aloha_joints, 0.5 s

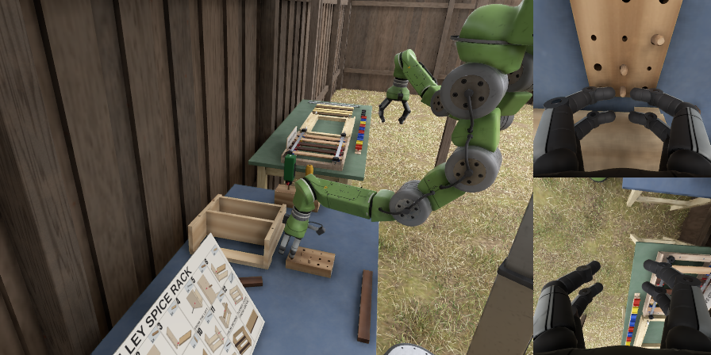R joints 27 27 50 39 120 149 56, 577 -447 343, 6 -1 -100, 80 59 4, 60, tips 19 -38 146, 18 38 147, -18 38 146, -18 -38 147. L joints 10 -14 39 60 22 -88 -44, 489 289 37, 18 10 -98, -49 87 0, 18, tips 18 17 131, 18 -17 130, -18 -16 130, -18 17 130. Torso joints 837. Base. Camera -172 1035 790, 65 -62 -43, -68 -73 3
[0.183, -0.236, 0.686, 1.040, 0.382, -1.540, -0.774, 0.14, 0.018, 0.017, 0.131, 0.018, -0.017, 0.130, -0.018, -0.016, 0.130, -0.018, 0.017, 0.130, 0.472, 0.477, 0.877, 0.676, 2.097, 2.595, 0.979, 0.48, 0.019, -0.038, 0.146, 0.018, 0.038, 0.147, -0.018, 0.038, 0.146, -0.018, -0.038, 0.147, 0.837, 0.000, 0.000, 0.000]

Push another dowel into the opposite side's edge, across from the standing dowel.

[0.184, -0.234, 0.684, 1.039, 0.381, -1.537, -0.777, 0.05, 0.018, 0.011, 0.131, 0.018, -0.012, 0.130, -0.018, -0.011, 0.130, -0.018, 0.013, 0.130, 0.472, 0.478, 0.877, 0.675, 2.097, 2.594, 0.979, 0.48, 0.019, -0.038, 0.146, 0.018, 0.038, 0.147, -0.018, 0.038, 0.146, -0.018, -0.039, 0.147, 0.837, 0.000, 0.000, 0.000]
